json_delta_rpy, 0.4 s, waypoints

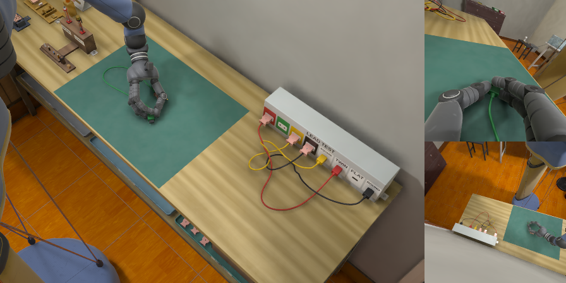R 442 -462 23, -86 -19 -47, -36 89 29, 7, tips 0 -20 177, 15 2 170, -15 16 176. Base. Camera -528 -655 1261, 56 -1 -83, -2 -100 0

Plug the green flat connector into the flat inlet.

{"arm": {"position": {"x": 0.0, "y": 0.0, "z": 4.0}, "rotation": {"roll": 0.1, "pitch": -0.1, "yaw": 0.0}, "grip": 0.00, "thumb": {"thumb_x": 0.0, "thumb_y": 13.5, "thumb_z": -4.8}, "index": {"index_x": 0.0, "index_y": -4.0, "index_z": -1.4}, "middle": {"middle_x": 0.0, "middle_y": -18.9, "middle_z": -8.0}}, "base": {"forward": 0.4, "left": 0.2, "turn_left": 0.0}}
